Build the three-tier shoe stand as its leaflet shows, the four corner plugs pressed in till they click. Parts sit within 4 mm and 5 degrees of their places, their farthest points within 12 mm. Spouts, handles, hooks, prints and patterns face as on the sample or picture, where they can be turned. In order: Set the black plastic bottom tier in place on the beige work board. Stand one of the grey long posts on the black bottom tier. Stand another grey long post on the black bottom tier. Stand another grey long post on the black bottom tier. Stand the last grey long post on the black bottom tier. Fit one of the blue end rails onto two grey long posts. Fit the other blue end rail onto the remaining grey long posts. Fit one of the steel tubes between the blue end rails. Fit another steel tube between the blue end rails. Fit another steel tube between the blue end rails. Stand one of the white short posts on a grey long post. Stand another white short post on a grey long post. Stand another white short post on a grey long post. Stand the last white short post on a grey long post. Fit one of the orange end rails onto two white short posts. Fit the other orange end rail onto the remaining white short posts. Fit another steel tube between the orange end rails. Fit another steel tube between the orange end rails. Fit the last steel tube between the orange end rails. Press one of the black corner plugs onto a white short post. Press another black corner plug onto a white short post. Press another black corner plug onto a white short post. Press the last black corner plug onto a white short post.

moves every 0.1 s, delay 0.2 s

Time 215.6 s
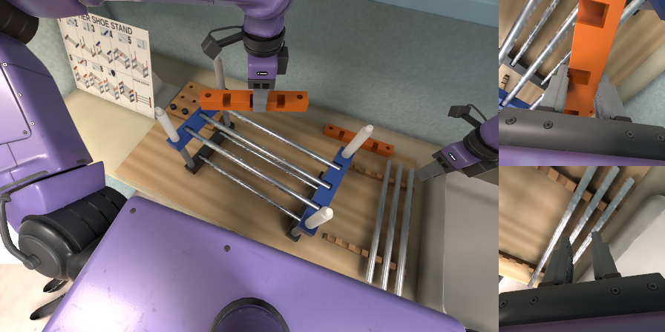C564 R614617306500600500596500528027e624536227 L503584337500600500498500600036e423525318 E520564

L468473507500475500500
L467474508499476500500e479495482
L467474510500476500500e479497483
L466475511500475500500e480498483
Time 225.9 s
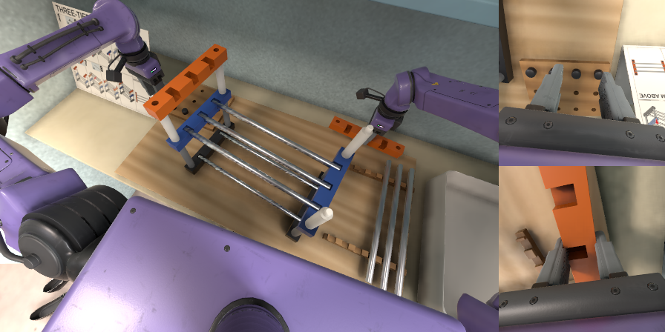C564 R597637347501600501558499582036e609545269 L426617374500600500417500555049e382561303 E520564

R487464447499525501500
R486464449499525501500
R484464452499525500500
R483463453499526500500
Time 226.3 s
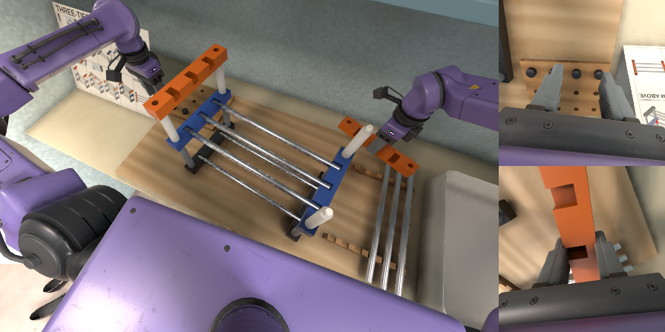C564 R594626331500600501576499565036e614536257 L426617374500600500417500555049e382561303 E520564

R482462456499526500500
R481460458499526500500
R479459460499526500500
R477458462499526500500
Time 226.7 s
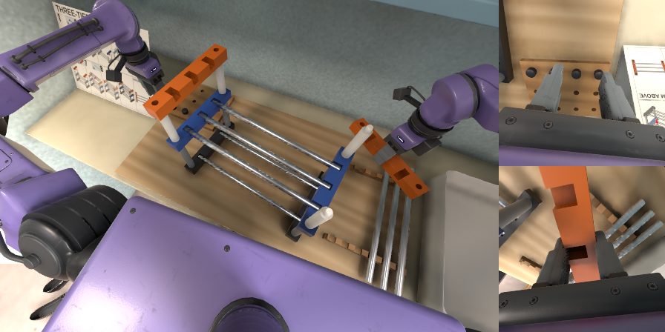C564 R588612314500600501593500537036e617528238 L426617374500600500417500555049e382561303 E520564

R475457464499525500500e501495469
R472456467499525500500e506504476
R470454470499525500500e509510484
R467453474500526500500e508510494
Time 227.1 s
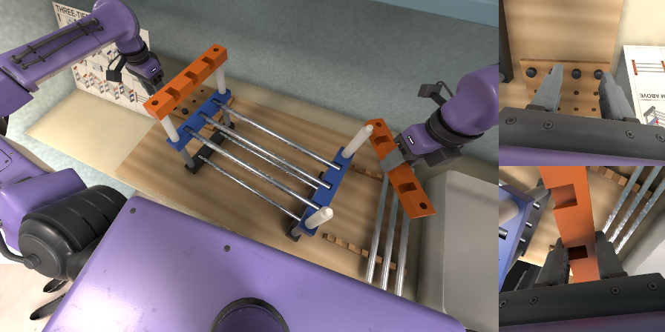C564 R581600303500600500599499512036e617526229 L426617374500600500417500555049e382561303 E520564

R463453478500526501500e503505503
R457453483500526501500e494493510
R452455489499525501500
R450462496499523501500
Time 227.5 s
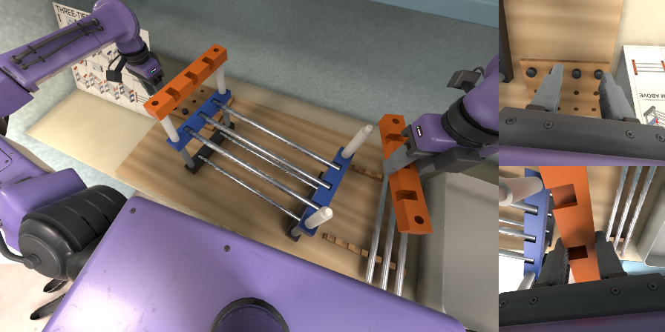C564 R570585294501600501599499483036e619529226 L426617374500600500417500555049e382561303 E520564

R451472502499520501500
R458489506500516501500
R466503507500513501500
R478514506500510501500
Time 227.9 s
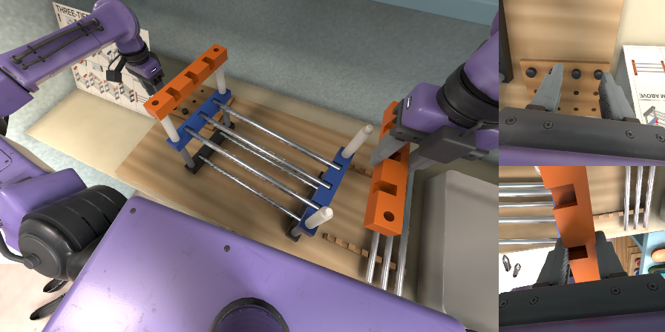C564 R553571292501600500589499455036e611520233 L426617374500600500417500555049e382561303 E520564

R488517504500507500500
R495513502500504500500
R498507501
hold
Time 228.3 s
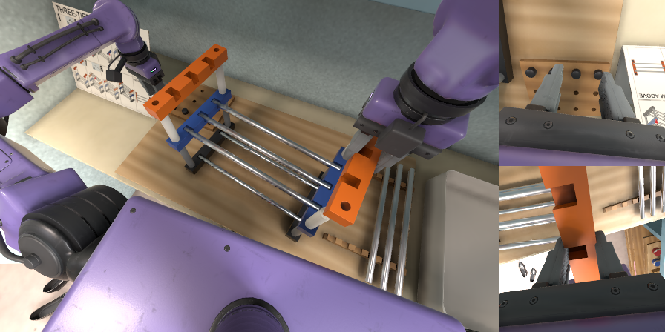C564 R546574293500600500584500446036e609518237 L426617374500600500417500555049e382561303 E520564

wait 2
R500500500
R500501500
R500503500500500501500
R499504499
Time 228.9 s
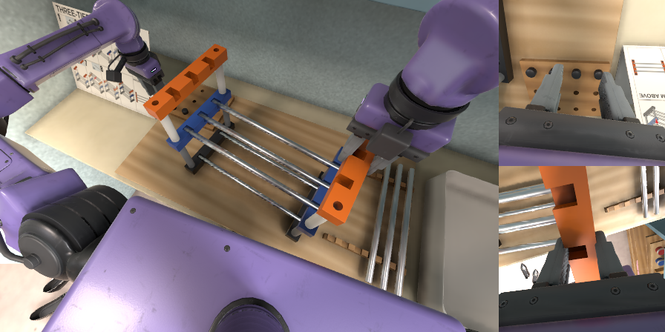C564 R546576294500600500583500445036e608519238 L426617374500600500417500555049e382561303 E520564

R500505499
R500505500
R500506500
R500506500
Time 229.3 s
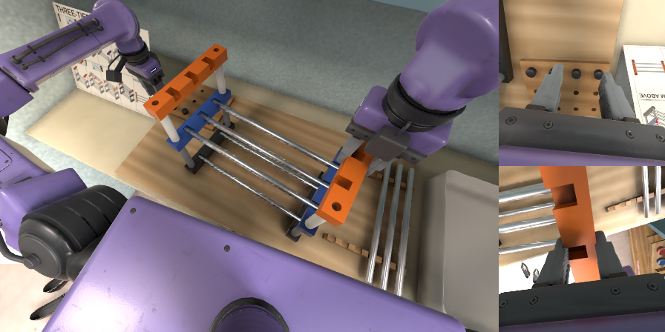C564 R545577294500600500583500445036e609519238 L426617374500600500417500555049e382561303 E520564

R500507500
R500508500
R500509499
R500509499
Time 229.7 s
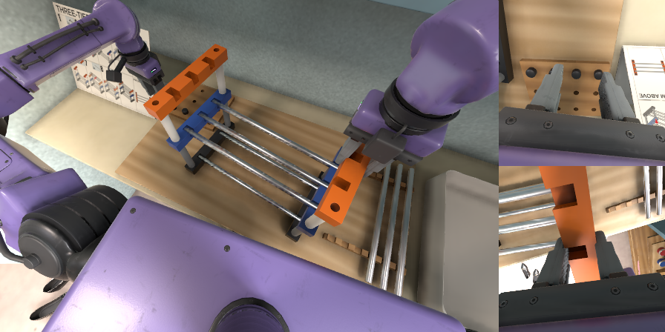C564 R546579294499600500583500445036e609520239 L426617374500600500417500555049e382561303 E520564

R501509499
R502508500
R502509500
R502508501
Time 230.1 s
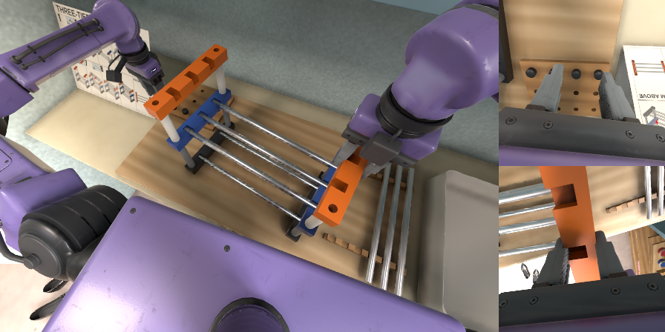C564 R546581294499600500583501445036e610520240 L426617374500600500417500555049e382561303 E520564

R502506502
R503505503 L501500501
R503503504
R502502503
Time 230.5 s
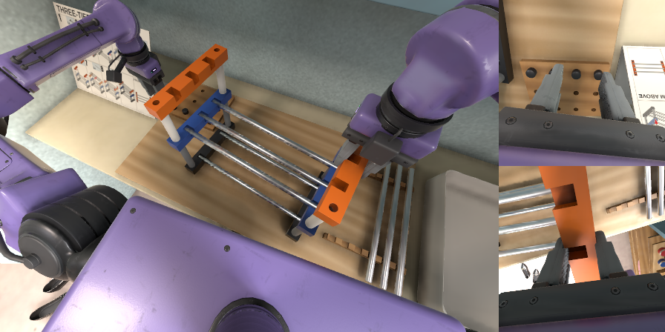C564 R546581294499600500583501445036e610520240 L426617374500600500417500555049e382561303 E520564

R501501501
hold
hold
hold
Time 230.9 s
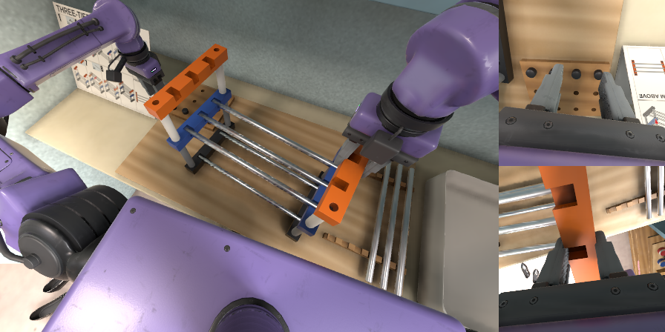C564 R546581294499600500583500445036e610520240 L426617374500600500417500555049e382561303 E520564

R500500500500500500500
hold
hold
hold
R501500500500500500513
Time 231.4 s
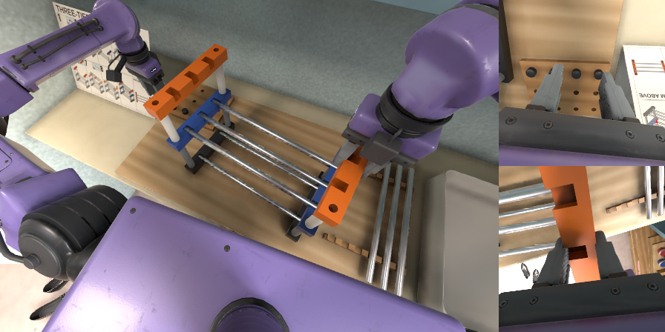C564 R546581294499600500583500445036e609520240 L426617374500600500417500555049e382561303 E520564

hold
hold
R500500500
hold
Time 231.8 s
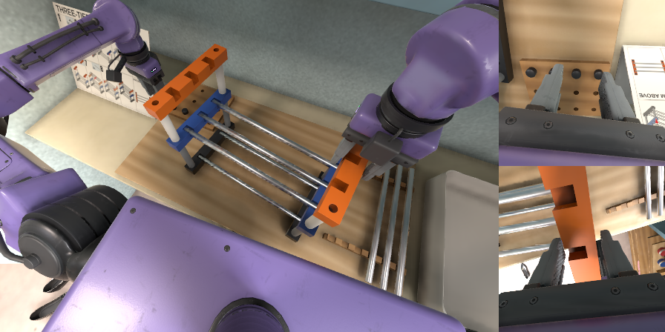C564 R546581294499600500583500445049e609520239 L426617374500600500417500555049e382561303 E520564

hold
R500492501
R501483501
R501472500
R502467499
R508472498
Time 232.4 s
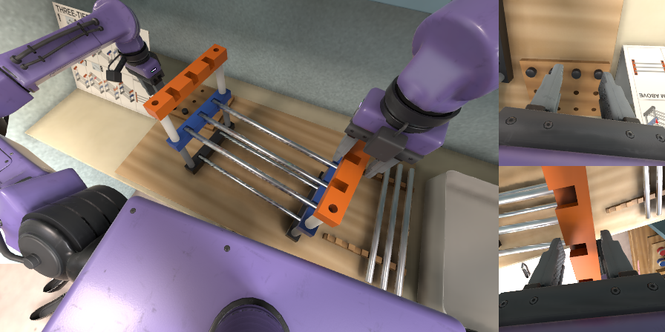C564 R546576294499600500583500445049e609519238 L426617374500600500417500555049e382561303 E520564

R516482496500499500478
R529498494
R539512493
R548527492499499500500
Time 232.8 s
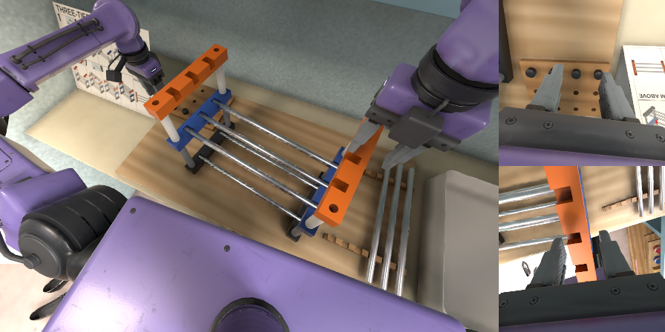C564 R551569293499600500584501445027e610519234 L426617374500600500417500555049e382561303 E520564

R551538492498499500500
R552546493498499501500
R550551493
R548554493498499500500
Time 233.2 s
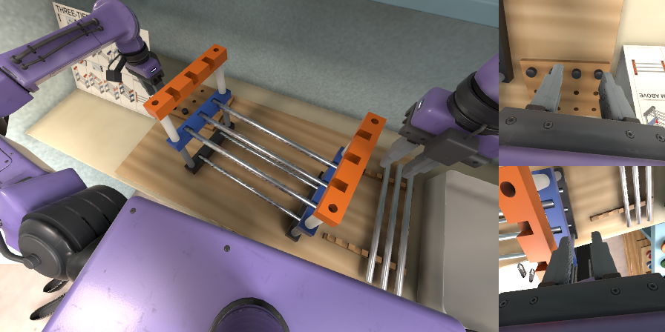C564 R564578291498600499584501446027e617526228 L426617374500600500417500555049e382561303 E520564

R546556493499498500500
R545557493499497499500
R543558493500496499500
R542560492501495498500
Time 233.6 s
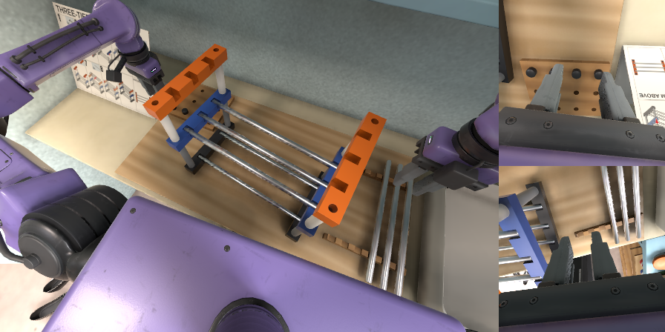C564 R582598289497600497585501447027e627543218 L426617374500600500417500555049e382561303 E520564

R541561492502495498500
R539562492502494498500
R537562491502494498500
R533563491502494498500
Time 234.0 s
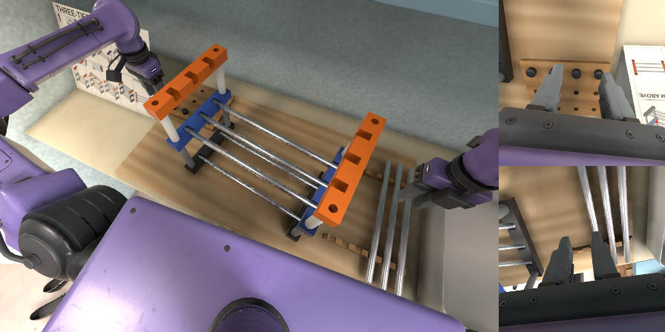C564 R596618286498600498588501452027e630559210 L426617374500600500417500555049e382561303 E520564

R528562492
R520552494501497498500
R512540496
R506523498
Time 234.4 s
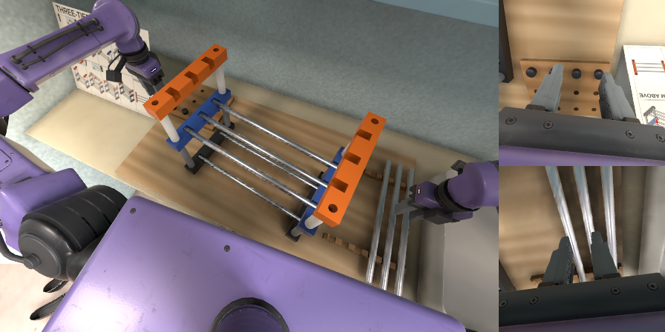C564 R605636284499600500590501457027e629570205 L426617374500600500417500555049e382561303 E520564

R502511499500499500500
hold
hold
hold
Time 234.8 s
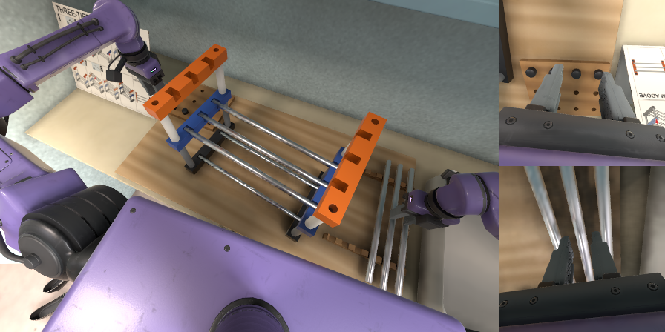C564 R607643283500600500591500458027e629572204 L426617374500600500417500555049e382561303 E520564

R499510500
R499519500
R499524500
R500522500
R500515500501500500500
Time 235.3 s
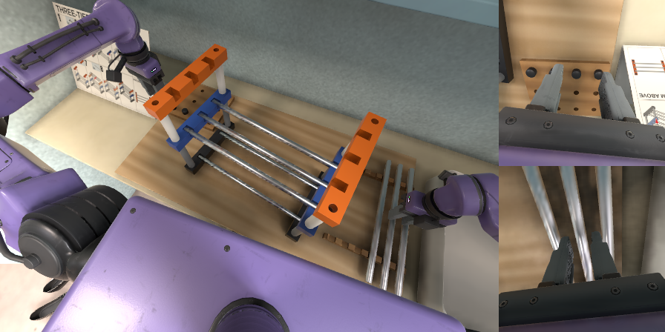C564 R607647283500600500591500458027e630569207 L426617374500600500417500555049e382561303 E520564

hold
hold
R499500500500500500473
R500500500
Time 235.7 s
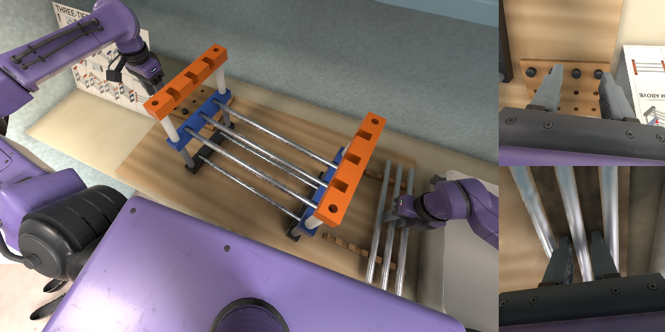C564 R607652283500600500591500458027e630567208 L426617374500600500417500555049e382561303 E520564

hold
hold
R500500500
hold
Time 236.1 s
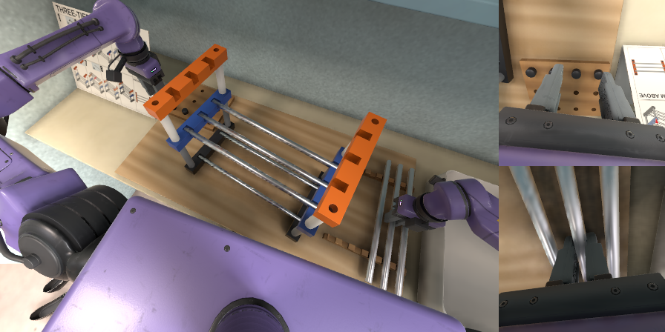C564 R607652283500600500591500458015e630567208 L426617374500600500417500555049e382561303 E520564

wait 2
R500494500
R500485500
R499471500
R499458501
R497444502500498500500
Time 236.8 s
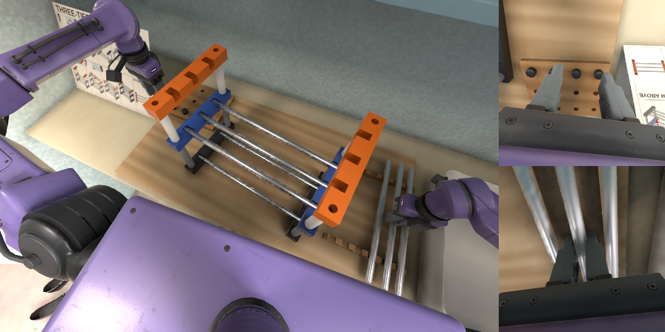C564 R607649283500600500591500458015e630568207 L426617374500600500417500555049e382561303 E520564

R494435503500494499500
R491431504500491499500
R487430505500490500500
R483430506500490500500
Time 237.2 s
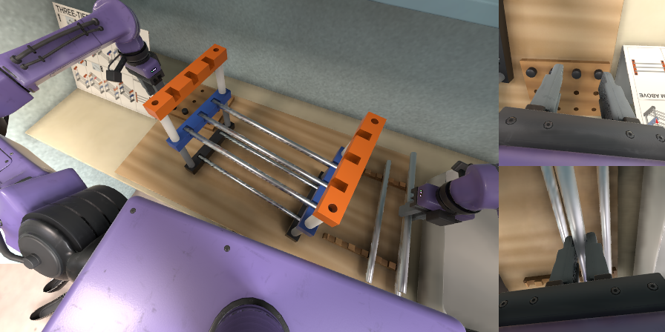C564 R605631284500600501592500461015e629573203 L426617374500600500417500555049e382561303 E520564

R479431507500489500500e502462516
R475433507500489500500e500460518
R470436508500488500500
R465438509500487500500
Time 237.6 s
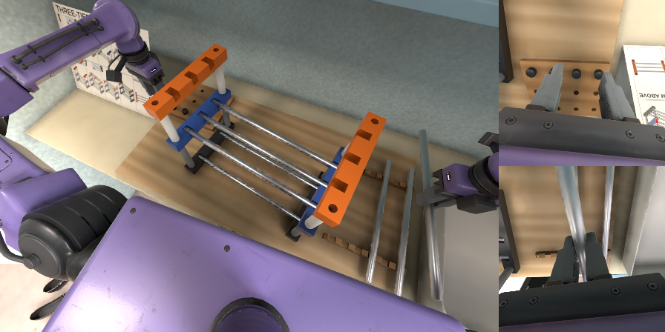C564 R599606286501600501597499474015e630560208 L426617374500600500417500555049e382561303 E520564

R460441510501486500500
R455444511501485501500
R451448511501484501500
R446453512501483501500
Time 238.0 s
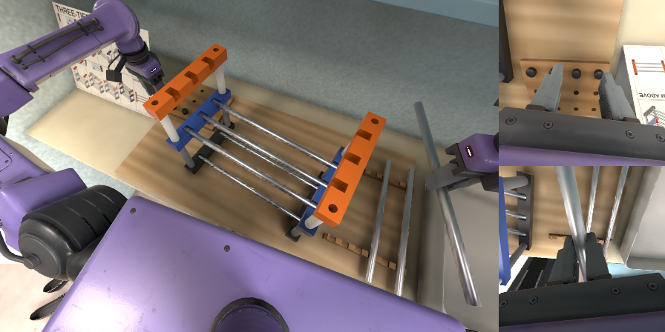C564 R587586289501600502599499489015e627544216 L426617374500600500417500555049e382561303 E520564

R443458513501481501500
R439463513501480501500
R436468514501478501500
R434473513500477501500
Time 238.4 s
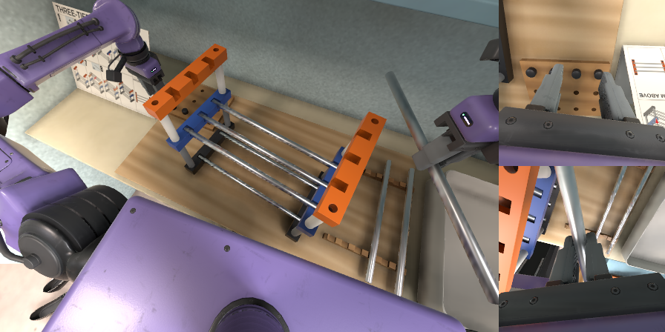C564 R569571294500600503599499510015e619529226 L426617374500600500417500555049e382561303 E520564

R433477514501476501500
R433481514500476501500
R432485515501475501500
R432490514501475501500
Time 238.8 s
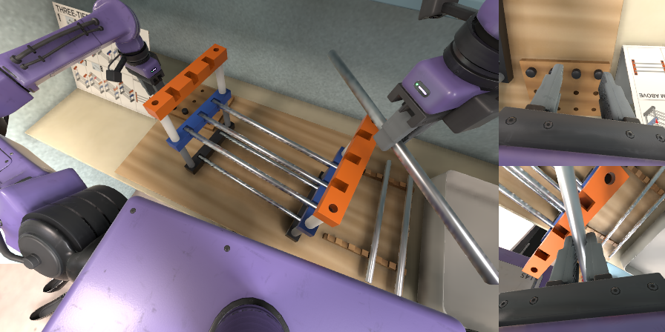C564 R547562298500600503593499536015e608518239 L426617374500600500417500555049e382561303 E520564

R430493515501475501500
R430498515500476501500
R429502516500477501500
R431509516500478502500
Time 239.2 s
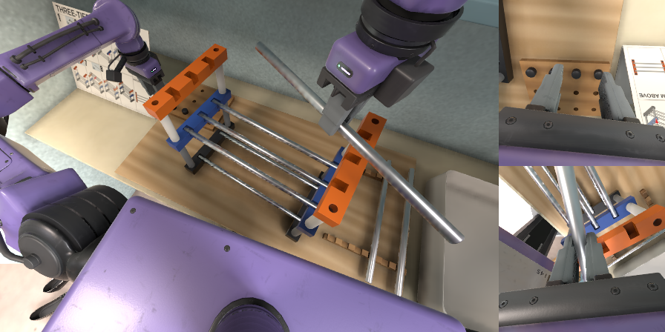C564 R525559302499600503580499561015e593513252 L426617374500600500417500555049e382561303 E520564

R435516515501480502500
R446524513501483502500
R459529510501487501500
R475529506500491501500
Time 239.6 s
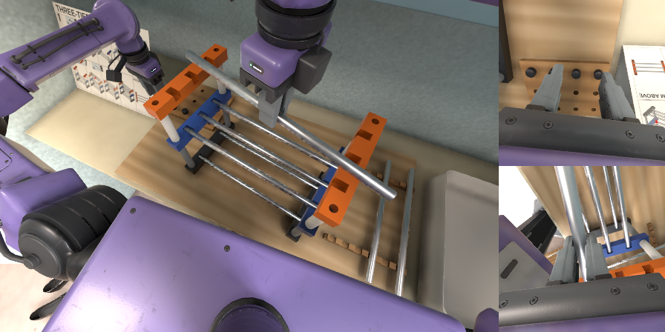C564 R504564307498600502563500578015e578513264 L426617374500600500417500555049e382561303 E520564

R487525503500494501500
R495517501
hold
hold
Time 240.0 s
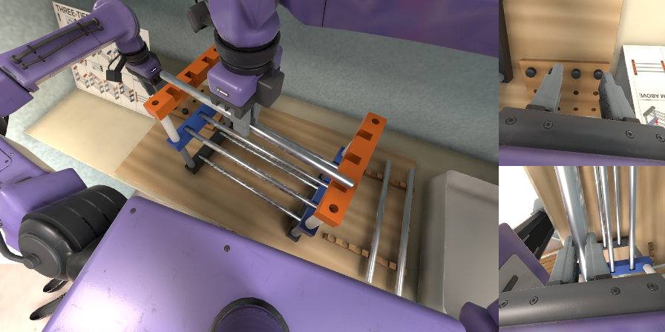C564 R497571309497600502556500583015e574516269 L426617374500600500417500555049e382561303 E520564

hold
hold
R500500501
R500501501
R500503501
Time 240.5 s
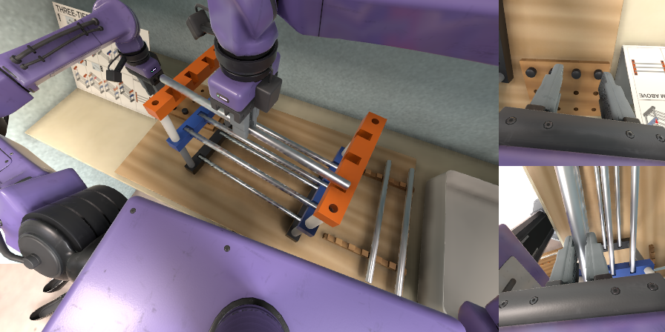C564 R497573309497600502556500583015e574516270 L426617374500600500417500555049e382561303 E520564

R500504500
R501506500
R501506499
R501507499
